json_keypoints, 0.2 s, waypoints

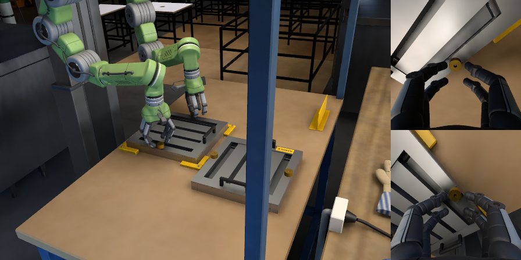R 396 -209 58, -6 5 -100, -61 -79 0, 32, tips 18 -24 147, 18 24 147, -18 23 147, -18 -23 146. L 420 42 58, 5 5 -100, -73 68 0, 32, tips 18 24 147, 18 -24 146, -18 -23 146, -18 24 147. Base. Camera 1050 -1099 709, -43 76 -49, 88 46 -5
{"right": {"points": [403.7, -214.2, 177.5, 412.1, -188.1, 57.8, 380.4, -229.5, 57.9], "thumb": [17.9, -23.9, 147.1], "index": [18.4, 24.2, 147.1], "middle": [-18.4, 23.3, 146.7], "ring": [-18.4, -23.1, 146.2]}, "left": {"points": [413.6, 36.1, 177.8, 401.2, 60.1, 58.0, 438.8, 24.9, 58.2], "thumb": [18.4, 23.6, 146.7], "index": [18.4, -23.9, 146.3], "middle": [-18.4, -23.2, 146.4], "ring": [-18.4, 23.6, 146.7]}, "base": [0.0, 0.0, 0.000]}

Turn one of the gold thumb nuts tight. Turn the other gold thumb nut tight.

{"right": {"points": [402.3, -219.0, 173.7, 395.6, -194.4, 54.3, 390.6, -239.8, 54.0], "thumb": [17.9, -19.4, 147.1], "index": [18.4, 19.7, 147.1], "middle": [-18.4, 19.8, 146.7], "ring": [-18.4, -20.6, 147.2]}, "left": {"points": [409.8, 37.7, 175.2, 388.5, 51.5, 55.5, 435.2, 41.8, 55.6], "thumb": [18.4, 20.1, 146.7], "index": [18.4, -21.4, 146.3], "middle": [-18.4, -20.7, 146.4], "ring": [-18.4, 20.1, 146.7]}, "base": [0.5, -0.2, 0.000]}
